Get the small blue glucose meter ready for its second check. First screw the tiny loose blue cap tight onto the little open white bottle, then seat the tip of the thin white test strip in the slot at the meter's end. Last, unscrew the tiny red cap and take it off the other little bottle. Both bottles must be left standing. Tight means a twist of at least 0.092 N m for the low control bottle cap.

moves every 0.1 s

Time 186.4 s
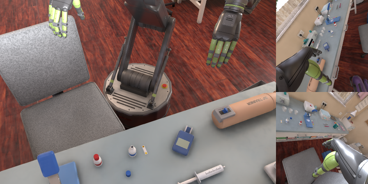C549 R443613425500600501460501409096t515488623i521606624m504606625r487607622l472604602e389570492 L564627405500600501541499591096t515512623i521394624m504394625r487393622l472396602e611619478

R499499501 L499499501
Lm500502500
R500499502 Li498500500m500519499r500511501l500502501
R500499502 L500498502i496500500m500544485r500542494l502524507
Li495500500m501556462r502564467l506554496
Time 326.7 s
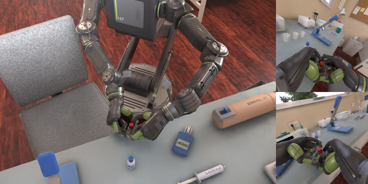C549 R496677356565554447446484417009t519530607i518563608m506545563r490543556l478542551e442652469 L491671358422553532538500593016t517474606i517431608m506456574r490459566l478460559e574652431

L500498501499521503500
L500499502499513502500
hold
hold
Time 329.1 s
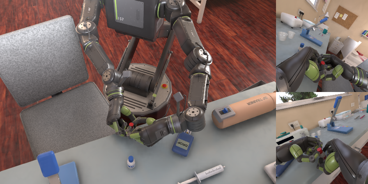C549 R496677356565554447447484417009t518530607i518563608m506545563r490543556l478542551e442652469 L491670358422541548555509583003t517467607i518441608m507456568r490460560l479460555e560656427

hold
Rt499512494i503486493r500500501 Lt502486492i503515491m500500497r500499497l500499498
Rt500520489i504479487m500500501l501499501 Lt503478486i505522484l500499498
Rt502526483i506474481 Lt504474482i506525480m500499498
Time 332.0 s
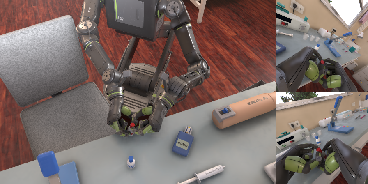C549 R496677356566554448447484417008t517531606i518564610m506545563r490543556l478542551e442651469 L492670358409536481481503598002t515464604i518440611m507455563r490457556l478458551e570689446

L498500502502478502500t506477487
L499500501501487501500
Lt507478489i507529473
hold
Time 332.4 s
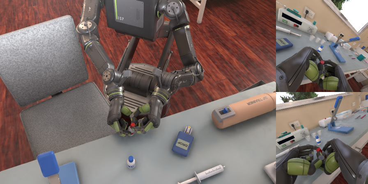C549 R496677356566554448447484417007t516532606i518564610m506545563r490543556l478542551e442651469 L492669357412535467466502594002t514464603i518440611m507455563r490457556l478458551e565694448

Lt508478490
hold
Rt504524485
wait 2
Lt508478491i507528472
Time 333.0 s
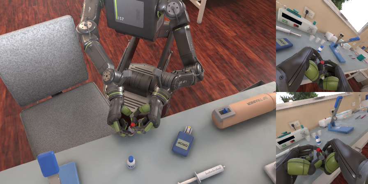C549 R496677356566554448447484417007t516531606i518564610m506545563r490543556l478542551e442651469 L492669357412535468466502594002t514464603i518440611m507455563r490457556l478458551e565694448

L499500501500498500500
L499500501502493500500
L499501501503488500500
L498501501503486500500
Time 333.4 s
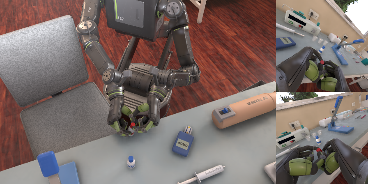C549 R497677356566554448447484416007t515532606i518564610m506545563r490543556l478542551e442651469 L492669357416535458455499589002t514464603i518440611m507455563r490457556l478458551e561696448

L498501501503486501500t509478492i508528471
L499501500503486501500
L499501500503487501500
L499501500502492500500
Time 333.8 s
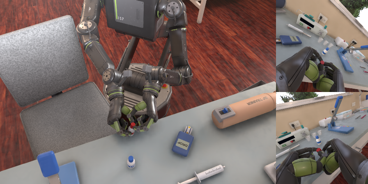C549 R496677356566554448447484416007t515532606i518564610m506545563r490543556l478542551e442651469 L492669357424535445440495580003t516466605i518441610m507455563r490457556l478458551e552699449

Rt506524486i506471477 L498501500
Lt505474486i508526475
Lt502475484i506523481
Rt504526484i506472479 Lt501474484
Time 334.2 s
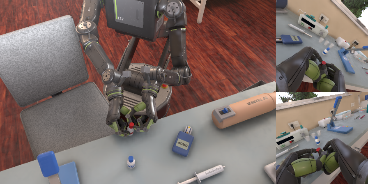C549 R495677356565554447447484417007t518531606i518562608m506545563r490543556l478542551e442651469 L492670356425536444439495579004t522468609i519443606m507455563r490457556l478458551e551700449

Lt501474483
L499497502t501473483i506524480
Lt501473482
Li506524479
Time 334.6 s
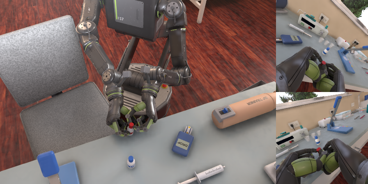C549 R496677356565554447446484417007t519531606i518562608m506545563r490543556l478542551e442652469 L492670356425536444439495579004t521468609i519443606m507455563r490457556l478458551e551700449

hold
hold
Rt502525486i505474483 L498498502t501474483i506524481
Rt502521489i505478486 L497498502t500478487i505521485m500499499r500499499
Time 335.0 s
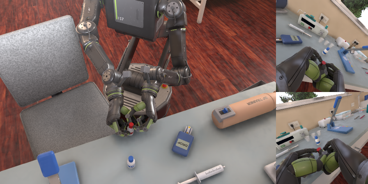C549 R495677356565554447446484417007t519531606i518562608m506545563r490543556l478542551e442652469 L492670357425536444439495579004t521467609i519443607m507455563r490457556l478458551e551700449

Rt501517492i504481489 L496498501t500482490i504518488
R501500502t500514493i503483490 L496498501t500487493i503513491
R501500502t500513494i503484492 Lt500495498i501505497m500501501r500501500
Rt500511495i503485493 L497498502t501501500i500499500m500501501
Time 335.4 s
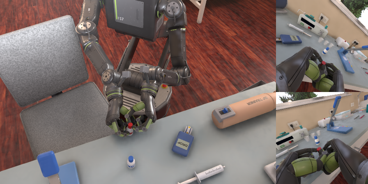C549 R495678356565554447446484417008t519531606i519562608m506545563r490543556l478542551e441652469 L491670356425536444439495579004t520468609i519443607m507455562r490457556l478458551e550699449

Ri502486493 Lt501503500i500497500
Rt499510496 Lt501506500i500495499
Ri501487493 Lt499508499i499492500m500501505r500501502l501501504
Rt500509496 Lt498508499i499492501m500500506r500502506l500501503
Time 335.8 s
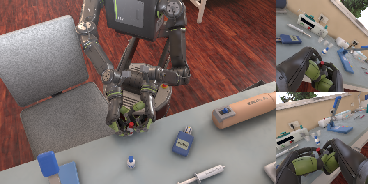C549 R495677356566554447447484417008t518530607i519562608m506545563r490543556l478542551e441652469 L491669356425536444439495579011t520471608i518435607m507456566r490458557l478459553e550699449

L498500501t497507499i499496501m500500506l501502506
Ri502487494 Lt496506498m500500506l500501503
Ri502488494 Li500501500m500501505r500500502l500500503
L498501503500501499500t497505499r500500502l500500502e505499499
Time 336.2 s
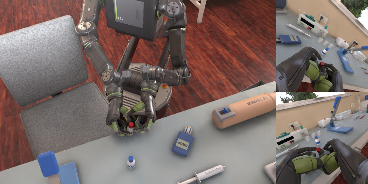C549 R495677356566554447447483417008t518530606i519562608m506545563r490543556l478542551e441652469 L491669356425536444439495579014t518473605i517433608m507456572r490460562l478460557e550699449

L498501502500509498500r500500502
L498501501501519497500t497505501r500500502
L499501500501528496500r500500502l501500501e527486493
L500501500500534495500r500500502l501500501e516487492
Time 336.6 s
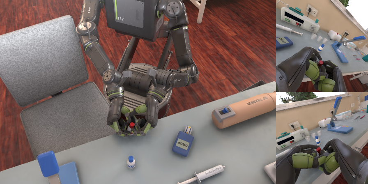C549 R496677356565554447447483417008t519530606i518562608m506545563r490543556l478542551e442652469 L490670356415540465460496592013t518473605i517433608m507457574r490460565l478461558e558695446

L500499500499537495500t497506501e502486489
L499498500498539496500
L498498499497537497500t499502501
L499498499496534497500t502496500
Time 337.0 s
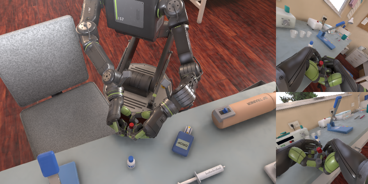C549 R496678356565554447446484417008t519530606i518562608m506545563r490543556l478542551e442652469 L489670357412545514514499599018t515479606i517433608m507457574r490460566l479461559e558685438

Rt499508497 L498498500496531497500t502494500
L497497501497526498500
L497498501498522498500
L498499502498515498500
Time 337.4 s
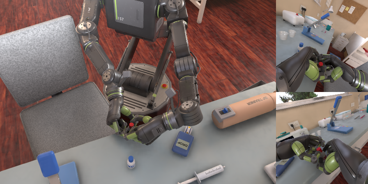C549 R496678356565554447447484417008t519530606i518562608m506545563r490543556l478542551e442652469 L489669358427549547555502583013t517473606i517433608m507457574r490460566l479461559e549666428

L499499502t501500501
hold
hold
L500499501500500500500
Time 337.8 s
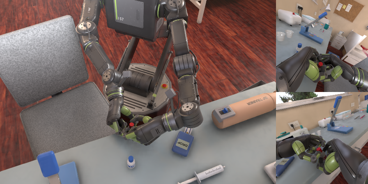C549 R496677356565554447447484417008t519530606i518562608m506545563r490543556l478542551e442652469 L489670358428550549557502582013t518473607i517433608m507457574r490460566l479461559e547662427

hold
L500499502499500501500
L503500501497498503500
L507500500495497504500
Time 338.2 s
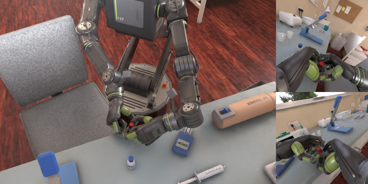C549 R496677356565554447447484417008t519530607i518562608m506545563r490543556l478542551e442652469 L490670358426549546556506583013t518473607i517433608m507457574r490460566l479461559e548664428

L505500501496498503500
Lt500495499i500505500
hold
Lt500496500i501505500
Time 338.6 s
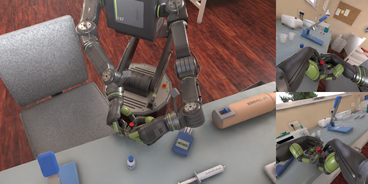C549 R496677356565554447447484417008t519530607i518562608m506545563r490543556l478542551e442652469 L491670358425549544555509583008t518470606i518437608m507457574r490460566l479461559e550667429

Lt500498500i501505500
Rt498509496 Li501505500
Lt500502500i500505500
Lt500500499i500501499
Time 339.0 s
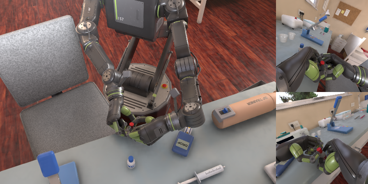C549 R496677356565554447447484417008t518530606i518562608m506545563r490543556l478542551e442652469 L491670358425549544555509583005t517470607i518442608m507457574r490460566l479461559e550667429

Lt500496497i500503497m500500498r500500498l500500498
Lt501492496i501505496m500500497r500500497
Lt501494497m500500497l501500497
L500498501500498500500t501493498i502508497m500500497r500500497
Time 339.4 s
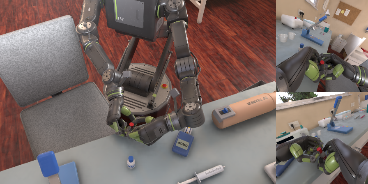C549 R496677356565554447447484417008t518530606i518562608m506545563r490543556l478542551e442652469 L491670358425549544555509583003t518467605i518441607m507457571r490460563l479461557e550667429

L501499501501491500500m500500497r500500497l501499498
L501499501502483499500m500500497l500500498
L501499502504476499500m500500497r500500497l500500498
L501499502505471500500
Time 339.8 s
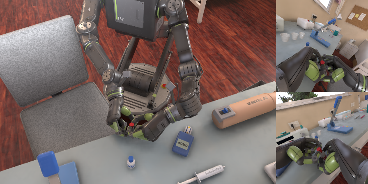C549 R496677356565554447447484417008t518530606i518562608m506545563r490543556l478542551e442652469 L491670358416548523529505596003t518467606i520441608m507457567r490460560l479460554e557679434

L501499503505467500500m500500497r500499497l500499498e517532523
L500499504505464500500
L498499504505463500500
L498499504505463500500i500508495m500499498r500499498l500499498e481519511
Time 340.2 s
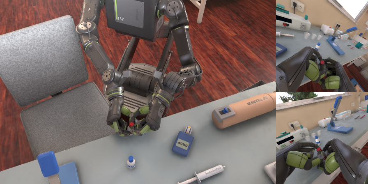C549 R496677356565554447447484417008t518530606i518562608m506545563r490543556l478542551e442652469 L491670357415548480476498597003t518467606i520441608m507457564r490459558l479459552e561691443

L498499503505466500500
L499499503504471500500
L499500502503482500500m500499499r499498499
hold
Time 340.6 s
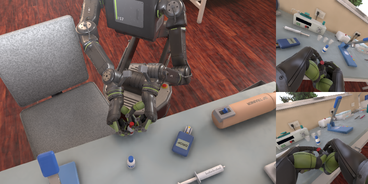C549 R496677356565554447447484417008t517530606i518562608m506545563r490543556l478542551e442652469 L491670357426549454444494583004t517467606i518441608m507455563r490458556l478458551e550695445

L500500501
hold
Lt501496498i501507496
Lt500498499i500502499
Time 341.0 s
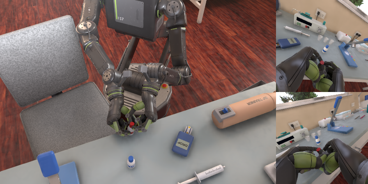C549 R496677356565554447447484417008t517530606i518562608m506545563r490543556l478542551e442652469 L491670357426549454444494583004t517467606i518441608m507455562r490457556l478458551e550695445

Lt500501500i500499500
Lt500504500i500497500
Lt500506500i500495500
Lt500507501i499493499m500501505r500502504l500501504
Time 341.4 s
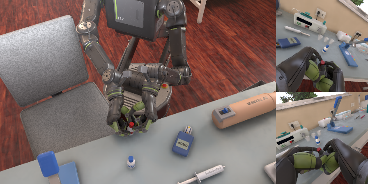C549 R496677356565554447447484417008t517530606i518562608m506545563r490543556l478542551e442652469 L491670357426550454444494583008t517469606i518438608m507455562r490457556l478458551e550695445

Lt499506501i499496499m500502507r500501504l500501503
Lt499506501m500501508r500502507l501502506
Lm499500506r500500504l501501503
Lm499500505r500500504l500500503
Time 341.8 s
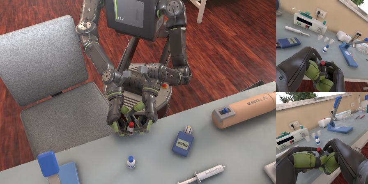C549 R496677356566554447447484417008t517530606i518562608m506545563r490543556l478542551e442652469 L491670357426550454444493583013t517473606i517434608m507456571r490459562l478460556e550695445

L498498502499501500500t499505501r500500502l500500502
L498498501498509500500m500500502r500500502
L499499501497519500500
L500499500496529500500r500500501l501500501
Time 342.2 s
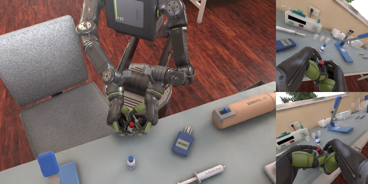C549 R496677356565554447447483417008t517530606i518562608m506545563r490543556l478542551e442652469 L491670357419549468461496592013t518473606i517433608m506457574r490459565l478461558e554694444

L500499500495535500500r500501501
L501498499494538500500
L500497498494538501500r500501501
L500496498495536501500t500497499
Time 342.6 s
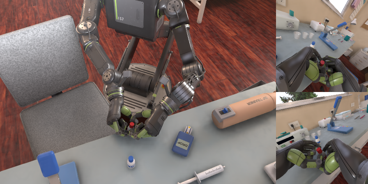C549 R496677356565554447447484417008t517530606i518562608m506545563r490543556l478542551e442652469 L491671357413548512515502599017t517477607i517433608m506457574r490460566l479460559e562685440

L500496499495533501500t501495499
L499497500495529501500
L498498500496524501500
L498498501497516500500t500499500
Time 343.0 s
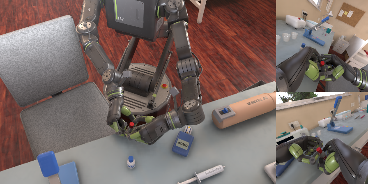C549 R496677356565554447447484417008t518530606i518562608m506545563r490543556l478542551e442652469 L491670358422548541550508586013t518473606i517433608m506457574r490460566l479460559e553670430

hold
hold
hold
hold
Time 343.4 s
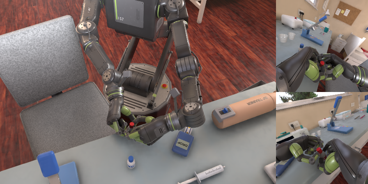C549 R496677356565554447447484417008t518530606i518562608m506545563r490543556l478542551e442652469 L491670358425549545555509583012t517472606i517433608m506457574r490460566l479460559e551666429

L499499501500500500500
hold
L500498502498500501500
L501498503497500502500t500496500i500505500
L501499502498500502500
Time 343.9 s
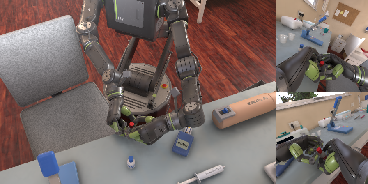C549 R496677356565554447447484417008t518530606i518562608m506545563r490543556l478542551e442652469 L491670358424549544555511583011t517472606i517434608m506457574r490460566l479460559e551668429

Lt500496500
Li501505500
Lt500498500i501505500
Lt500498500i500505500
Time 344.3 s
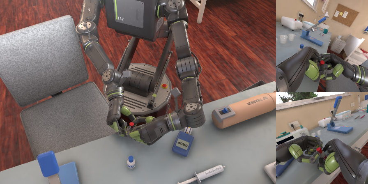C549 R496677356565554447447484417008t518530606i518562608m506545563r490543556l478542551e442652469 L491670358424548543555512583005t517468606i518440608m506457574r490460566l479460559e551668429

Lt500501499i500501499
Lt501498498i501503497m500500498r500500498l500500499
Lt501494497i501506496m500500497r500500497l500500497
Lm500500497
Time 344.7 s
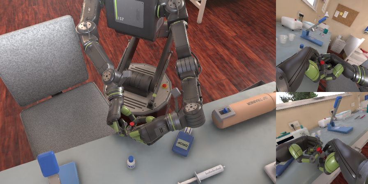C549 R496677356565554447447484417008t518530606i518562608m506545563r490543556l478542551e442652469 L491670358424548543555512583004t518467606i519441607m506456572r490460564l478460558e551668429

L499498501500498500500t500493497i501508497m500500497r500500497
L500499501501491500500t501493497m500500497r500500497l501499498
L501499502502483500500m500500497l501499498
L502499502504476500500m500500497r500500497l501499498
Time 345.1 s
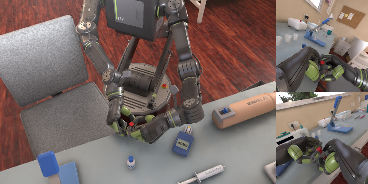C549 R496677356565554447447484417008t518530606i518562608m506545563r490543556l478542551e442652469 L491670358420548537547511587003t518467606i518441608m506456569r490460561l479460555e556675433

L501499502505470500500
L500500503505466501500m500500497r500499497l500500498e521530524
L500499505506464501500
L499499505506465501500m500500497r500499498l500500498e496522515
